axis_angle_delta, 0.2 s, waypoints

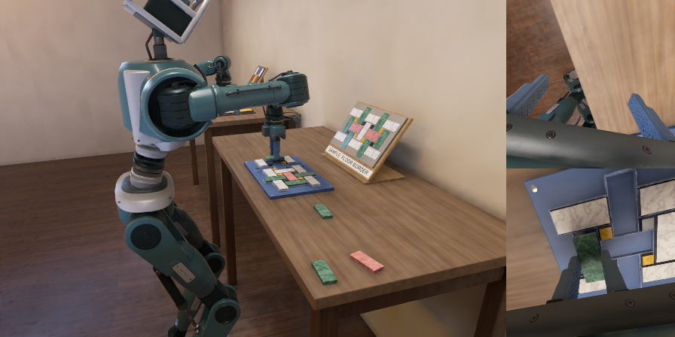R 408 81 46, 0 0 -100, -1 -100 0, 29. L 293 411 152, 0 0 -100, 86 -50 0, 110. Base. Camera -15 -1125 485, 25 90 -36, 96 -28 -3

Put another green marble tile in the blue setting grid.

right position: 0.0 -0.1 -0.7; gripper: 0.1
left position: 0.0 0.0 0.0
base: 0.0 0.0 0.0
